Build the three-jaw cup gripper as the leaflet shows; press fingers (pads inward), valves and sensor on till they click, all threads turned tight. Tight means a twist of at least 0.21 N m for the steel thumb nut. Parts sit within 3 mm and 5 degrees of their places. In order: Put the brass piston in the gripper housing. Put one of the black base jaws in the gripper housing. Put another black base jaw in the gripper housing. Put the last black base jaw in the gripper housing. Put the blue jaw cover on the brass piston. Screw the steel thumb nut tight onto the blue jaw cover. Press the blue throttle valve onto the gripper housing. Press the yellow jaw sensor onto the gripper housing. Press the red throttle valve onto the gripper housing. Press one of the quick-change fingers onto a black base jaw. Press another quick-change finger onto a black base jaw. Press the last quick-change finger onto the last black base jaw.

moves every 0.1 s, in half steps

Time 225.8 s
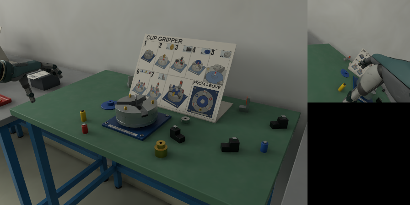C526 R406581459528588539559452565096t515488623i523605624m506606625e396465440

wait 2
Ri501500500
Ri502500500m501500500
Rm502500500
Rm502500500
hold
Ri501500500
hold
Rt500501500i500499500m500499500
R509496497500502500500t500511501i500485501m500488500
R522492491498506502500t500512501i500485501
R548484481495514503500t500515501i500487500m500488500
R579474472495522505500t500513500i500489500m500488500
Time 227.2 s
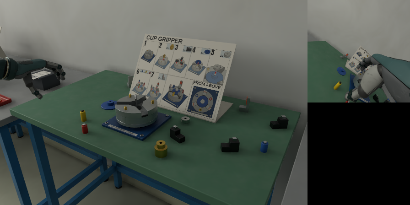C526 R413579456530589535564454562074t515502624i524589625m506593625e397461436

R605464464493528507500t500513500i500488500m500488500
R621456457488530510500t500512500i500488500m500488500
R627452452486530514500t500510500i500495500m500488500
R630452450485528516500t500503500i500495500m500495500
R630450448485526516500t500502500m500495500
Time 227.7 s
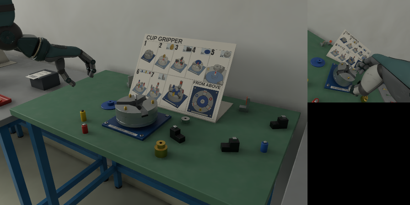C526 R444568445526595518582469547046t515516624i524576625m506577625e397441413

R630450446487524518500t500499500i500499500m500499500
R631448444487524518500t500507499i500497499m500495499
R629448442489522520500t500501500i500499500m500499500
R627448442489520520500t500509499i500495500m500495499
R627446442491518519500t500499500i500501500m500501500
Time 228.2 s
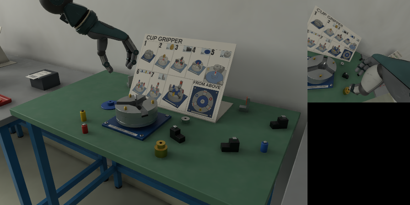C526 R477555431510599505594489532036t515521624i524572625m506572625e396435399

R621450443491516515500
R610454445494514513500i500503500
R588462456496510510500
R566470466497508506500
R540482476
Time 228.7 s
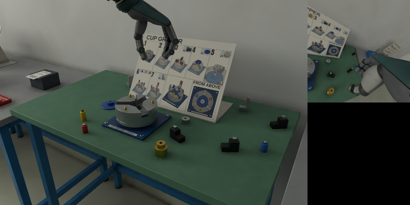C526 R500544420500600500597500522041t515519624i524575625m506574625e403439394

R520492487500502500500
hold
R502500498500500500500
R500500498
hold
hold
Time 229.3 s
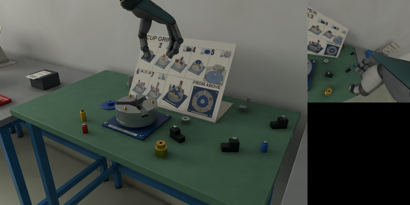C526 R502544419500600500598500522041t515519624i524575625m506574625e404440393

hold
R500502500
R500510500e500510500
R500520500e500522500
R500530500e498532500
R500538500e500538500
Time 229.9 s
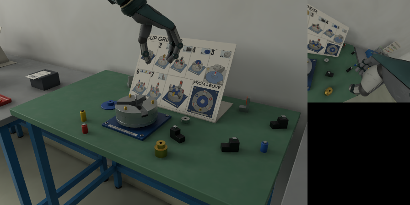C526 R502547419500600500598500522041t515519624i524575625m506574625e404444393

R500546500e502544500
R500556500e506548501
R500550500e504546501
R500544500e500542500
R500540500e500542500
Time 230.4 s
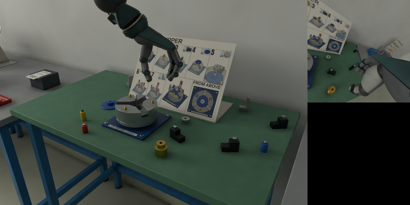C526 R502561419500600500598500522041t515519624i524575625m506574625e405456393

R500540500e498540500
R500540500e500540500
R500540500e500540500
R500540500e498540500
R500542500e500542500
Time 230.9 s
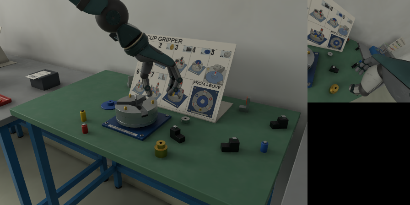C526 R502572419500600500598500522041t515519624i524575625m506574625e405467393

R500540500e498540500
R500542500e500542500
R500542500e500542500
R500540500e498542500
R500542498e498542500
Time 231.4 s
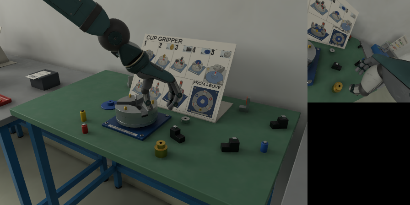C526 R502583419500600500598500522041t515519624i524575625m506574625e405478393

R498544498e500542500
R500542500e500540500
R500540500e500540500
R500538500e498540500
R500540500e498542500
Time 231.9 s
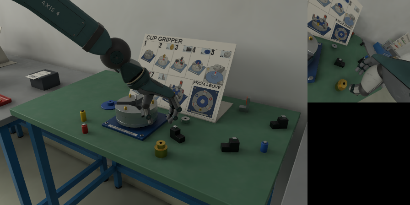C526 R502594419500600500598500522041t515519624i524575625m506574625e405489393

R500540500e498542500
R500536500e496540499
R500528500e494534499
R500516500e496522499
hold
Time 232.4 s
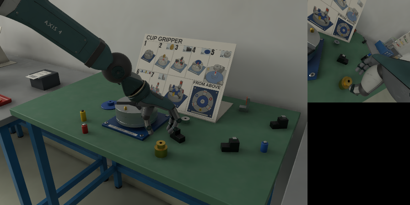C526 R502602419500600500598500522041t515519624i524575625m506574625e404498393

hold
hold
hold
hold
R500512500
R500524500
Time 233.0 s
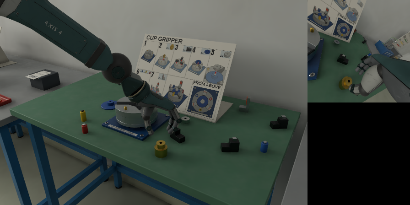C526 R502602419500600500598500522041t515519624i524575625m506574625e405499393

R500538500t500507500i500497500m500498500
R500544500t500503500m500497500
R500540500t500509499i500496500m500496500
R500530500t500503500i500496500m500496500
R500518500t500503500i500496500m500496500
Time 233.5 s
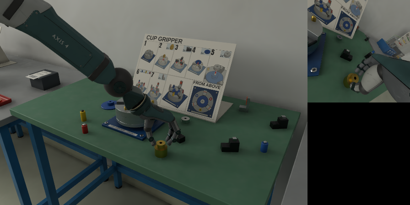C526 R502612419500600500598500522030t515526624i524571625m506571625e408503394

R500508500t500502500i500496500m500496500
R500504500t500502500i500496500m500496500
Rt500503500i500496500m500496500
R500502498i500496500m500496500
R500502498t500498500i500501500m500496500
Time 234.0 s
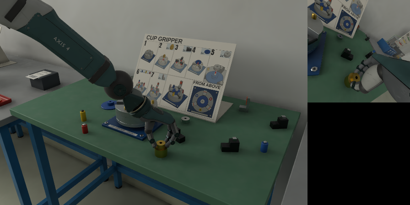C526 R502613419500600500598500522023t515527624i524565625m506565625e409504394

Ri500501500m500496500
R500502500t500499500i500499500m500501500
Rt501510499i499494499m500497499
Rt501519495i499490497m500493496
R500498500t501519495i499490497m500492497
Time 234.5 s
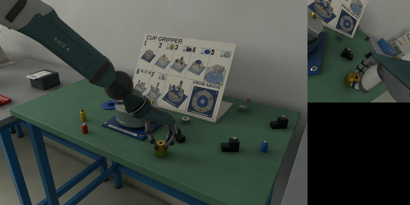C526 R502614419500600500598500522020t515529624i524565625m506562625e409504394

R500486500t501516495
R499468504t502517495i498490497m500493497
R491442521500496500500t502519494i498489497m500491497
R481422543500492500500t503522493i498487496m499490496
R470416572500486500500t503524492i498486496m499489496
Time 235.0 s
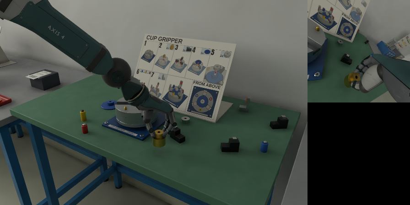C526 R500603423500600500597500525019t515529624i524564625m506561625e404499395

R462422595500482500500t503524491
R456432608500480500500
R453438614500478500500
R453444616500478500500
R453452616500478500500
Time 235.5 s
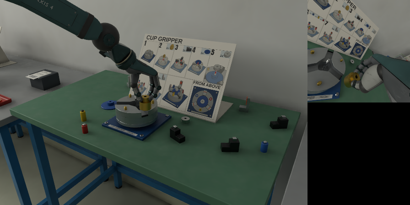C526 R489586450500600500591500542018t515530624i524564626m506561625e394492402

R457464604500480500500
R463474589502484500500
R474488563502490500500
R481502540502494500500
R491508519
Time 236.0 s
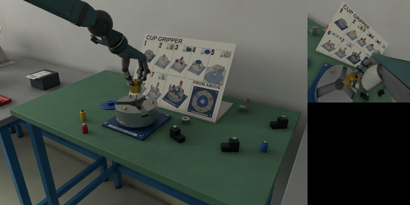C526 R481581469500600500585500553018t515530624i524565626m506561625e391492408

R497508508500498500500
hold
R500500500
hold
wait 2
R498498500t504523492i497485495m500490495
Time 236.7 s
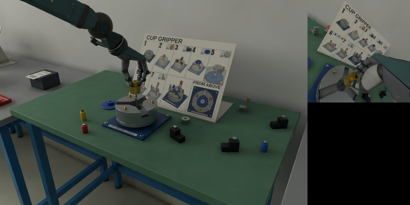C526 R481583470500600500584500554018t515530624i524565626m506561625e391493409

hold
hold
hold
R498498498
R498502498502502500500
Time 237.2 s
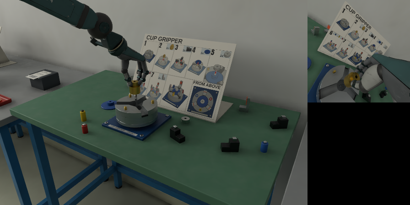C526 R481583470500600500584500554018t516530624i524565626m506561625e391493409

R498504498
R498506498
R498506498
R498508498
R500508500
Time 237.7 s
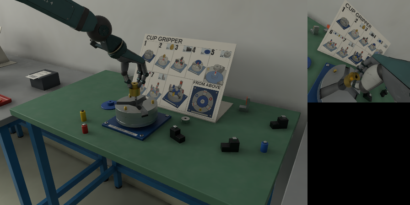C526 R480585470500600501585499553018t516530624i524564626m506560624e391493409

R500510500500500500500
R500512500
R502498500500500500500
R500498500
hold
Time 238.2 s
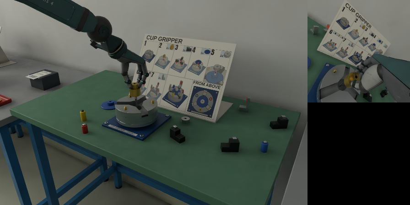C526 R481585470501600501585499553018t516530624i524564626m506560624e391493409

hold
hold
hold
hold
R498492500t502524491m500491496
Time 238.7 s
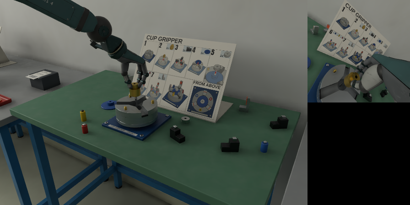C526 R481585470501600501585499553018t516530624i524564626m506561624e391493409

R498486500
R498486500
hold
R500496500
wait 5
R500498500
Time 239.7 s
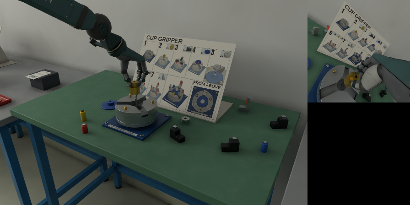C526 R480583470501600501585499553018t516530624i524564626m506561625e391492408

R502500500
R502504500
R500506498
R498508498
R498506500
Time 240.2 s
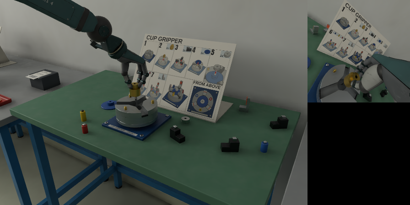C526 R481585470501600501585499553018t516530624i524564626m506561625e391493409

R500506500
R498506500
R498502500
hold
hold
R498510500
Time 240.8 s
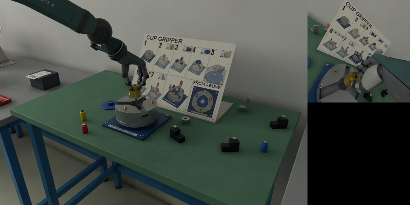C526 R481586470501600501585499553018t515530624i524564626m506561625e392493409

R498526500
R498546500
R498556500
R498552500
R498542500
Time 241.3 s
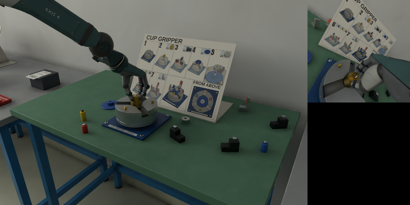C526 R481598470501600501585499553018t515530624i524564626m506561625e395497411

R498524500
R498510500
hold
hold
Rt502518494i498488496m500493497
R498494500t500506498i499496499m500498499
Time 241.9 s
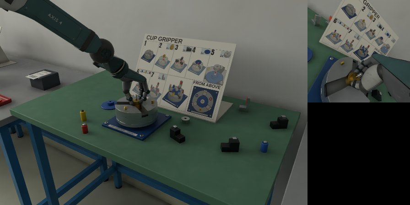C526 R481601470501600501585499553018t515530624i524565626m506561625e397499412

Rt500499500i500501500m500501500
Rt500497500i500503500m500503500
Rt500495500i500505500m500505500
Rt500493500i500507499m500509500
Ri500504499m500507500
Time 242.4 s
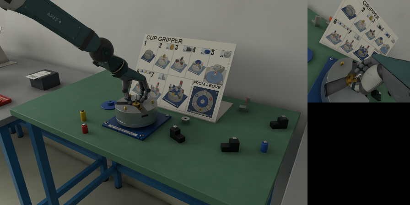C526 R481601470501600501585499553031t515524624i524571625m506569625e396498412

hold
hold
R500488500
R500474500t500499501i500501501m500502501
R500452498
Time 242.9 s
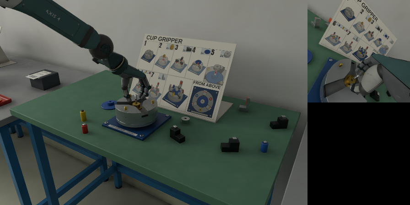C526 R481598470501600501585499553036t515522624i524572625m506572625e396497411

R497440495498498500500m500501500
R486452475496496497500
R474476449495496495500
R458504422491494494500
R447522404487492494500
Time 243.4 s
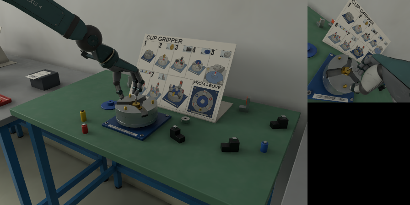C526 R474590458505600496582498557037t515521625i524573626m506573625e388489405

R442538395487492494500
R442546397487492494500
R448548408489494494500
R458542422490498496500
R469532442494500499500
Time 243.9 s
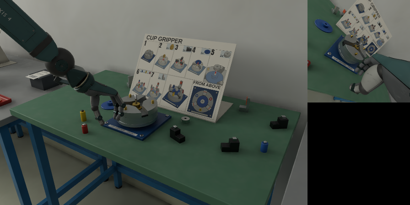C526 R461601434511599487580499560037t515521625i524573626m506573625e381484397

R480524460496502499500
R489514478
R496506489
hold
hold
hold
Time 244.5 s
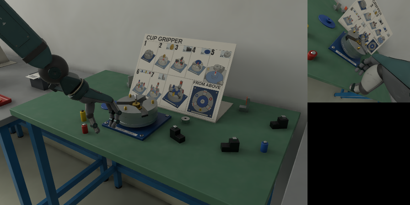C526 R458604430511598486580500560037t515521625i524573626m506573625e381483395

hold
hold
B503500500
B512500500
B525500500
B538500500
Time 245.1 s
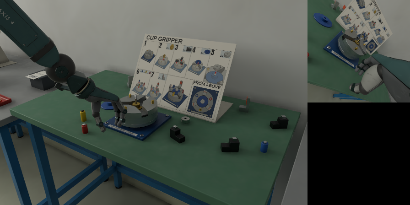C526 R465604432511598486580500560037t515521625i524573626m506573625e386483396

R504502501 B550500499
B558500499
B562500500
B563500500
B560500499
